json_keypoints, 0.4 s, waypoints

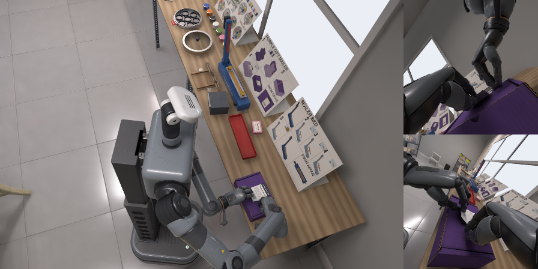R 487 -13 890, -9 23 -97, -9 97 24, 0, tips 16 42 123, 24 52 125, 6 52 125, -13 51 121. L 429 33 898, 70 43 -58, -50 -29 -82, 0, tips 17 -41 124, 24 -54 124, 6 -54 125, -13 -50 121. Base. Camera 145 -560 2458, 1 51 -86, 99 9 6
{"right": {"points": [498.4, -41.5, 1006.0, 488.3, -23.0, 887.5, 486.5, -3.7, 892.3], "thumb": [15.8, 42.5, 123.0], "index": [23.9, 52.4, 124.9], "middle": [5.6, 52.5, 124.5], "ring": [-12.9, 51.2, 120.9]}, "left": {"points": [345.1, -18.5, 967.5, 423.8, 29.6, 890.0, 433.7, 35.5, 906.4], "thumb": [16.9, -40.5, 123.9], "index": [24.1, -53.5, 124.5], "middle": [5.6, -54.1, 124.8], "ring": [-12.8, -49.8, 120.6]}, "base": [0.0, 0.0, 0.000]}

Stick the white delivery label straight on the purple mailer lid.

{"right": {"points": [499.1, -40.5, 999.2, 488.7, -22.2, 880.7, 486.9, -2.9, 885.5], "thumb": [17.4, 47.6, 120.7], "index": [23.5, 48.0, 123.5], "middle": [5.6, 51.0, 123.6], "ring": [-13.4, 51.3, 121.0]}, "left": {"points": [351.9, -15.3, 984.2, 430.6, 32.8, 906.6, 440.5, 38.6, 922.9], "thumb": [18.1, -48.3, 121.5], "index": [24.2, -49.6, 123.4], "middle": [5.6, -51.4, 123.6], "ring": [-12.7, -49.5, 120.4]}}
